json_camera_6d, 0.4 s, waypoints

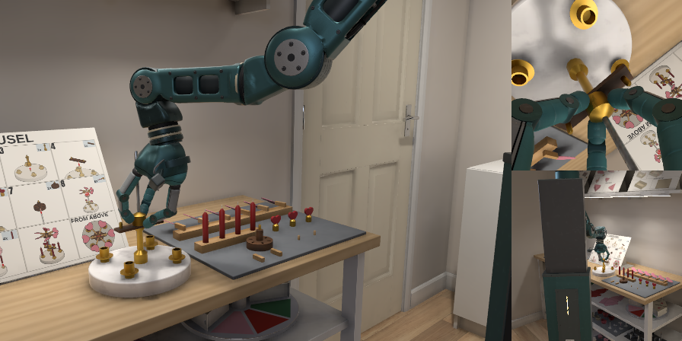R -215 86 843, -41 85 33, -82 -50 27, 22, tips 0 -17 152, 18 11 153, -17 10 152. Base. Camera 1162, 0 -98 -18
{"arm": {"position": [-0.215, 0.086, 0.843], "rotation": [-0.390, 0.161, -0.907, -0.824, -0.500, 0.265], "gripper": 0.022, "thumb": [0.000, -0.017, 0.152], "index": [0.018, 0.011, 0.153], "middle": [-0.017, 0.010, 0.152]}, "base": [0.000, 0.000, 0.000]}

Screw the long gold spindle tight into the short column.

{"arm": {"position": [-0.215, 0.085, 0.842], "rotation": [-0.442, 0.157, -0.883, -0.804, -0.507, 0.312], "gripper": 0.004, "thumb": [0.000, -0.005, 0.145], "index": [-0.003, -0.001, 0.141], "middle": [0.005, -0.002, 0.140]}, "base": [0.000, 0.000, 0.000]}
